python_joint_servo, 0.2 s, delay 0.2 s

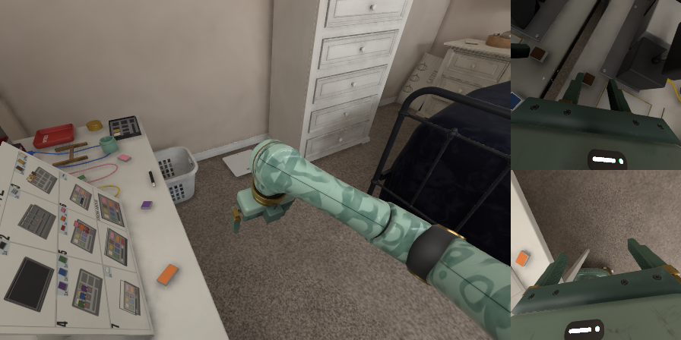R joints 61 25 -51 103 89 -127 -91, 545 -122 94, 27 6 -96, 18 -98 0, 110. L joints 66 55 -56 55 63 -56 -129, 655 604 58, 54 34 -77, 51 -86 -2, 44. Torso joints 255. Base. Camera 185 -21 541, 76 -19 -62, -25 -97 0
right.servo_j([1.056, 0.432, -0.888, 1.802, 1.551, -2.218, -1.585])
right.gripper.move(0.110)
left.servo_j([1.145, 0.961, -0.982, 0.963, 1.104, -0.970, -2.246])
left.gripper.move(0.044)
torso.move(0.255)
base.move(0.000, 0.000, 0.000)

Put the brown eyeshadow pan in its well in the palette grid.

left.servo_j([1.116, 0.944, -0.986, 0.918, 1.057, -0.889, -2.242])
